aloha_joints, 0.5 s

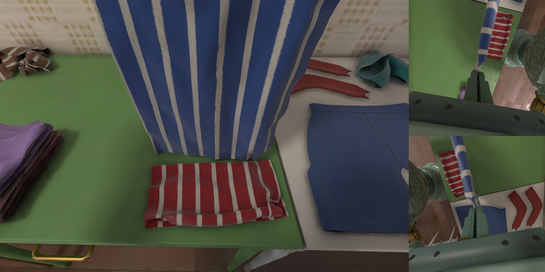R joints 163 28 -94 83 -98 137 -79, 465 -124 1176, 10 10 -99, 99 0 10, 2. L joints 161 25 -90 83 -98 136 -75, 461 98 1175, 11 -11 -99, -99 1 -11, 2. Torso joints 136. Base. Head 0 50. Camera 244 0 1160, 64 0 -77, 0 -100 0
[2.807, 0.440, -1.566, 1.442, -1.717, 2.370, -1.302, 0.02, 2.843, 0.492, -1.633, 1.447, -1.708, 2.386, -1.375, 0.02, 0.136, 0.000, 0.000, 0.000, 0.001, 0.873]

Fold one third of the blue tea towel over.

[2.741, 0.444, -1.572, 1.454, -1.743, 2.290, -1.272, 0.00, 2.773, 0.500, -1.630, 1.465, -1.732, 2.300, -1.338, 0.00, 0.136, 0.000, 0.000, 0.000, 0.001, 0.872]
